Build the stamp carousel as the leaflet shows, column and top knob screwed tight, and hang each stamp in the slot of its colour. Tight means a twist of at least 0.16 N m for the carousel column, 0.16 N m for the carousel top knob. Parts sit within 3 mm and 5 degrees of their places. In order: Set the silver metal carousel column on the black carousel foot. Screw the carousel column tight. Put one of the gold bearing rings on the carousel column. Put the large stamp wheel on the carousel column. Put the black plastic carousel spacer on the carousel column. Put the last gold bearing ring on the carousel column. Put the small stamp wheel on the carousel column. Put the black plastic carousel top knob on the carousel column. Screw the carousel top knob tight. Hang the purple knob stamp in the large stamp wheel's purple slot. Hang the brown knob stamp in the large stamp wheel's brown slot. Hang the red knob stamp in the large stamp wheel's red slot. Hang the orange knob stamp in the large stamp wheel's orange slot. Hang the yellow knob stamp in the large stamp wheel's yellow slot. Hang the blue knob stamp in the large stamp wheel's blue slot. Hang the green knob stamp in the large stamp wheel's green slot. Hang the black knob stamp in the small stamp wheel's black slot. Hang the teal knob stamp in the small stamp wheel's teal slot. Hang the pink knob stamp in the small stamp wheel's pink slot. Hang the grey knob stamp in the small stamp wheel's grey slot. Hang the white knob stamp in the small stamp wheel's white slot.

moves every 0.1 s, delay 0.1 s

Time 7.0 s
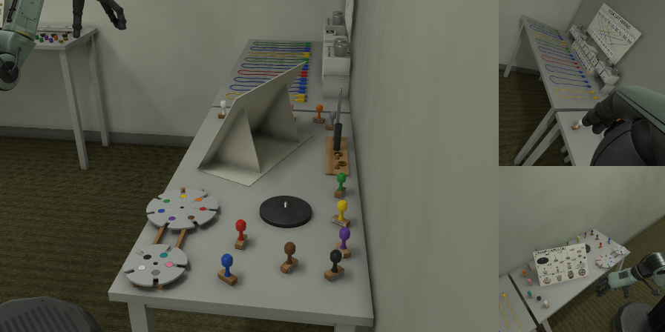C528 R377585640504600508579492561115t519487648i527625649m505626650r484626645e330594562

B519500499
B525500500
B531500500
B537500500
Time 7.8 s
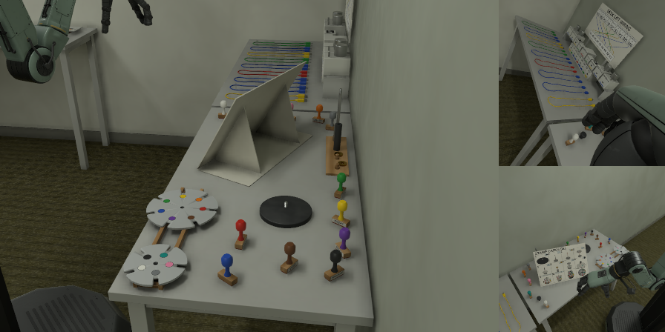C528 R397585656504600508579492561115t519487648i527625649m505626650r484626645e351594578

B558500500
B560500500
B562500500
B563500500
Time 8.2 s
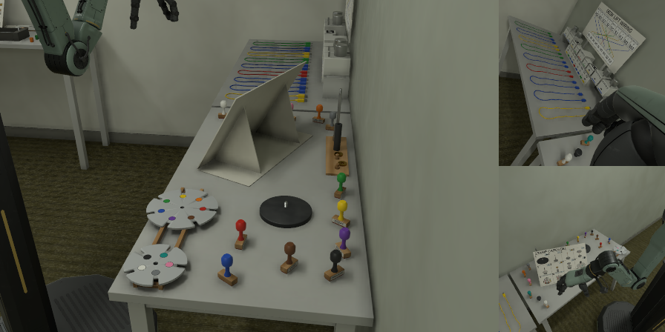C528 R417585672504600508579492561115t519487648i527625649m505626650r484626645e370594594

B564500499
B564500499
B563500500
B561500500
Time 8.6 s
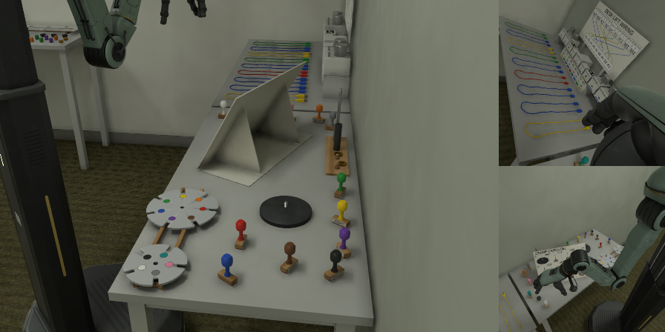C528 R440585690504600508579492561115t519487648i527625649m505626650r484626645e392594612

B559500500
B556500500
B553500500
B549500500
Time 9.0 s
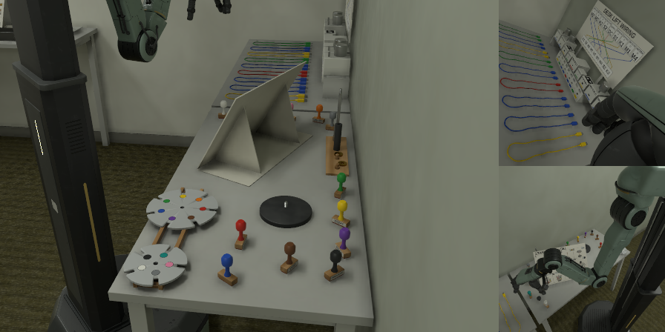C528 R460585707504600508579492561115t519487648i527625649m505626650r484626645e413594628

B544500500
B539500500
B534500500
B528500500
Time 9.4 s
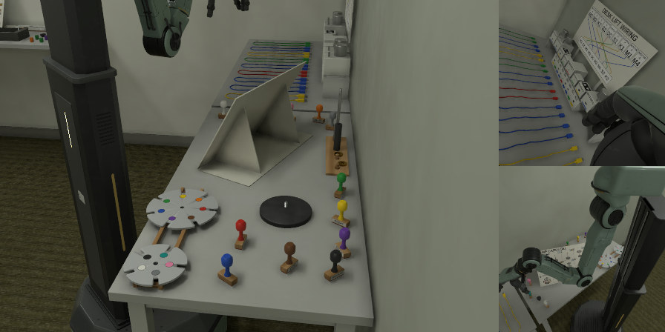C528 R476585719504600508579492561115t519487648i527625649m505626650r484626645e428594641

B522500500
B516500500
B509500500
hold
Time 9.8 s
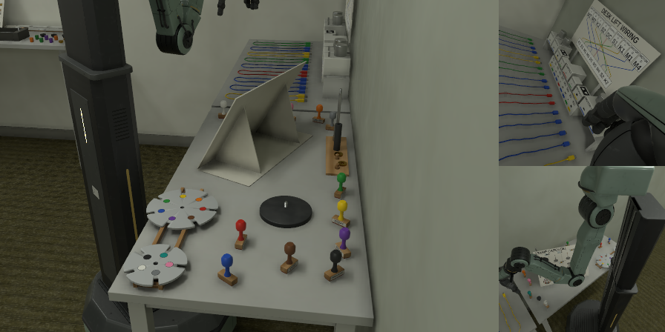C528 R484585726504600508579492561115t519487648i527625649m505626650r484626645e436594647

hold
hold
hold
hold
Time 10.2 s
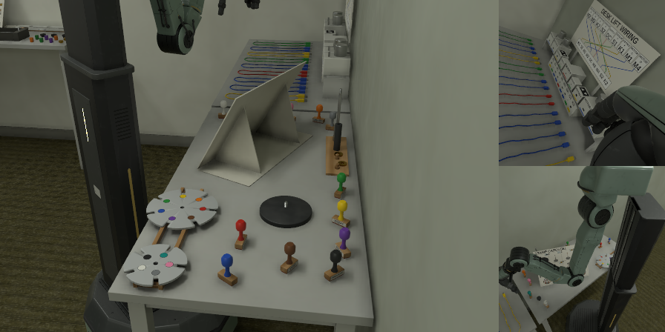C528 R484585726504600508579492561115t519487648i527625649m505626650r484626645e437594647

hold
hold
Ri501500500m501500500r500485501
Ri502500500m502500500r500454492
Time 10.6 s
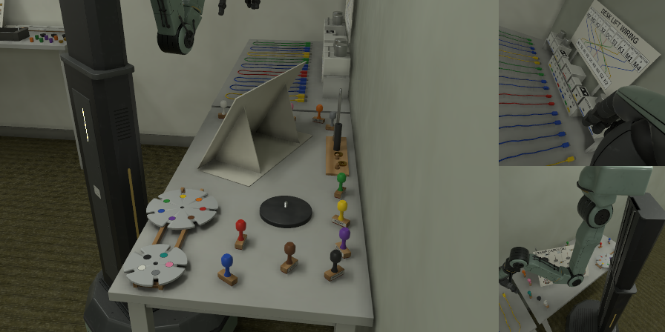C528 R484585726504600508579492561115t519487648i527625649m505626650r484626645e437594647

Ri503500500m502500500r502428461
Rm502500500r503441442
Rr503472449
hold
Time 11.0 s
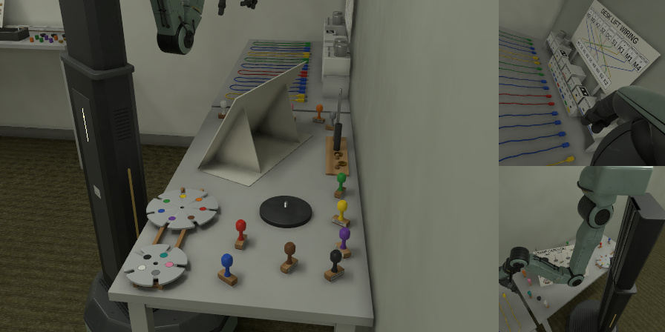C528 R484585726504600508579492561115t519487647i530625649m507626650r485553609e437594647

Rr500499492
Rt500501500i500498501m500499500r500501495
R502502496500501500500t500504501i500493501m500496500r500501496
R505504490499503501500t500507501i500490501m500492500
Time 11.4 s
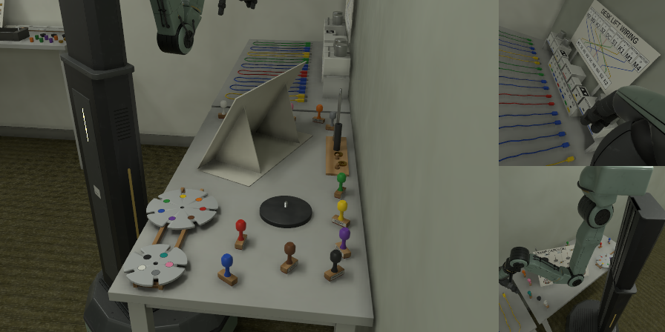C528 R484585726504600508579492561115t520487648i530625649m508626650r487548583e437594647

R508506484499504502500t500509501i500489500m500490500
R510507479499505502500t500510500i500490499m500489500
R512509475498507502500t500510500i500490500m500490500
R514511471498508502500t500511500i500490500m500490500
